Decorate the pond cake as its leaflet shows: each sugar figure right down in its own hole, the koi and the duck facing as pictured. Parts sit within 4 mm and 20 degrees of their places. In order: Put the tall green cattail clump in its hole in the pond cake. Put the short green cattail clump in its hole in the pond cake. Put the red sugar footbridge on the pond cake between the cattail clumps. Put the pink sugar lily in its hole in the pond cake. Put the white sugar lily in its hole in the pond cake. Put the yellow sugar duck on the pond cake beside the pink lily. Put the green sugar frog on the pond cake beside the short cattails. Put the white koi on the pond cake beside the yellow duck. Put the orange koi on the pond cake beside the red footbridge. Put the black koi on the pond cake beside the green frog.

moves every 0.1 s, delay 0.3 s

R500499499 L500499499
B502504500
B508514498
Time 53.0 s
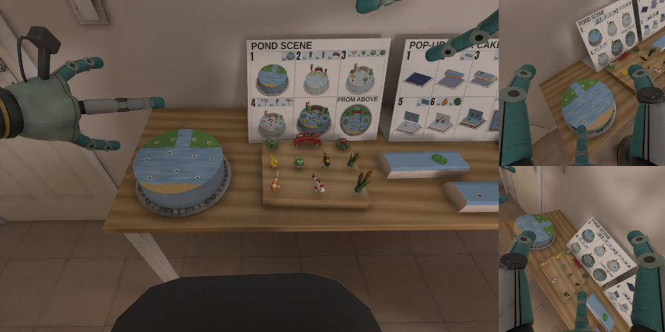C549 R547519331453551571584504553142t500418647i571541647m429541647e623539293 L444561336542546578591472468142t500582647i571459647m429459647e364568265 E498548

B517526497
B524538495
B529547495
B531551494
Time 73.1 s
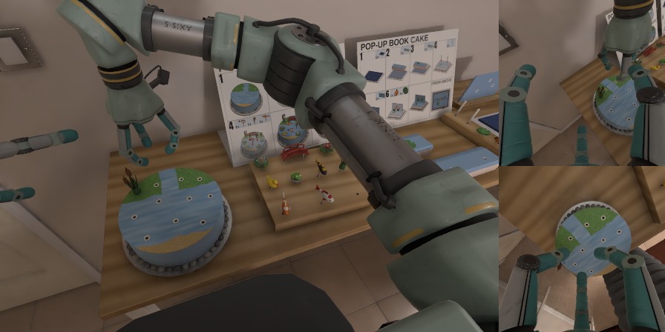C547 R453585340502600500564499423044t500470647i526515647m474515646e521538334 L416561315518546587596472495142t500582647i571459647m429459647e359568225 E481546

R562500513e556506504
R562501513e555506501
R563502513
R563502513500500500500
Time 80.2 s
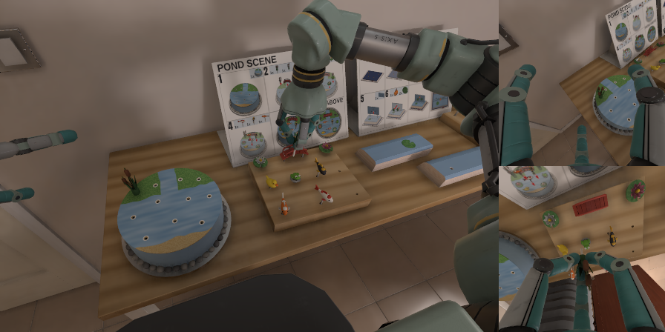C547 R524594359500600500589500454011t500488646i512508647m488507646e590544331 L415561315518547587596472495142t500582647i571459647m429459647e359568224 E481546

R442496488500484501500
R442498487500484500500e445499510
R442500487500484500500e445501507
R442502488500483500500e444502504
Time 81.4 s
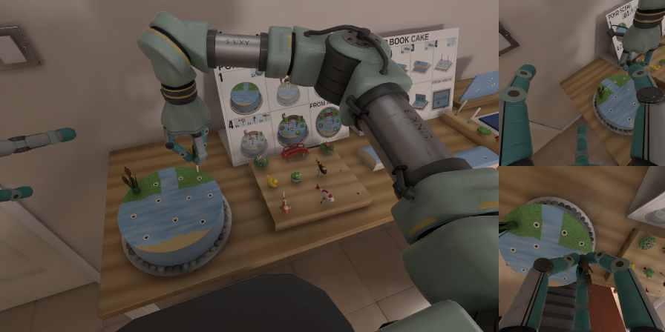C547 R468597347500600500599500512011t500488646i512508647m488507646e538542339 L416560314518546587596472495142t500582647i571459647m429459647e359568225 E481546

hold
hold
R501499499
hold
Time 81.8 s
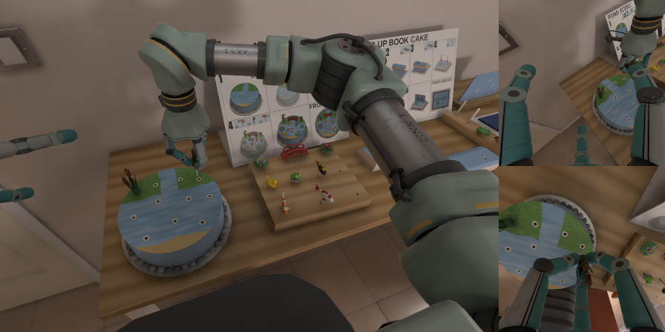C547 R467600347500600500599500516011t500488646i512508647m488507646e537544339 L416561314518546587596472495142t500582647i571459647m429459647e359568224 E481546

R502499499
R503499500
hold
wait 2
R501502497503500499500t500509496i489492493m510495495
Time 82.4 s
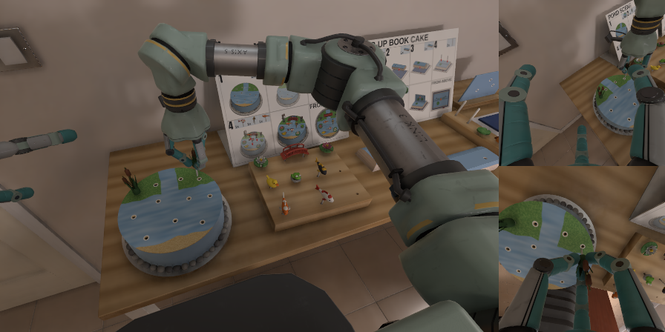C547 R468600347500600500599500516011t500488646i512508647m488507646e538544339 L416561314518546587596472495142t500582647i571459647m429459647e359568224 E481546

R501505496506500497500
R501507496
R501507498
R501508499
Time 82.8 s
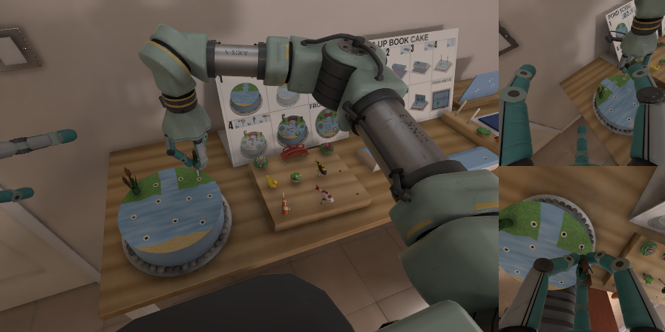C547 R468600347501600501599499516011t500488646i512508646m488507646e538544339 L416561314518546587596472495142t500582647i571459647m429459647e359568224 E481546

R501509500
R502511500
R502513500
R502513499
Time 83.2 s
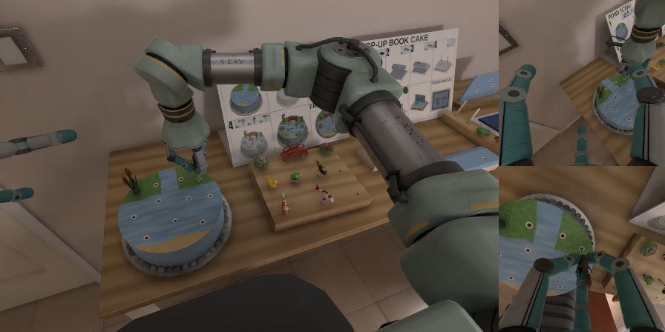C547 R468604346503600505599496516011t500488647i512508646m488507646e537545339 L416561315518546587596472495142t500582647i571459647m429459647e359568224 E481546

R501513499
R501510499
R501508499
hold
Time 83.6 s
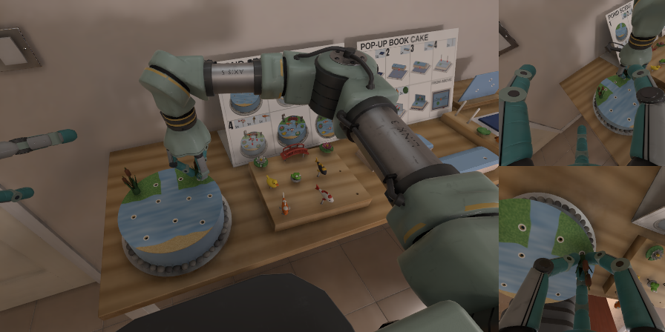C547 R468609346503600505599496516011t500488647i512508646m488507646e536548339 L416561314518546587596472495142t500582647i571459647m429459647e359568224 E481546

R502501499
hold
hold
hold
